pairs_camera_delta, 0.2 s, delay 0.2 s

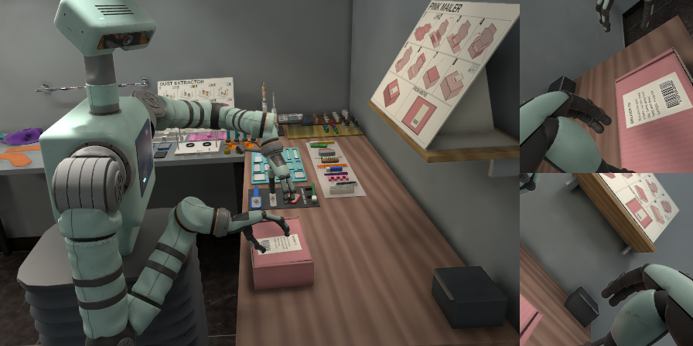R 32 155 974, 66 69 28, 75 -63 -21, 58, tips 13 4 105, 18 75 106, 3 74 106. L 56 62 1172, 4 90 43, -53 -34 77, 57, tips 13 -5 104, 18 -74 105, 4 -74 105. Base. Camera 688, -6 -92 -40

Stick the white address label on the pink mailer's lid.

R: position x=-8 y=-1 z=+46 rotation rx=-7.2 ry=-5.7 rz=+11.2 grip=-36 thumb thumb_x=+0 thumb_y=+18 thumb_z=+0 index index_x=+0 index_y=-20 index_z=+0 middle middle_x=+0 middle_y=-21 middle_z=+0 | L: position x=+4 y=+27 z=-7 rotation rx=-0.2 ry=-0.7 rz=-0.2 grip=-34 thumb thumb_x=+0 thumb_y=-18 thumb_z=+0 index index_x=+0 index_y=+16 index_z=+0 middle middle_x=+0 middle_y=+16 middle_z=+0 | base forward=+0 left=+0 turn_left=+0.0
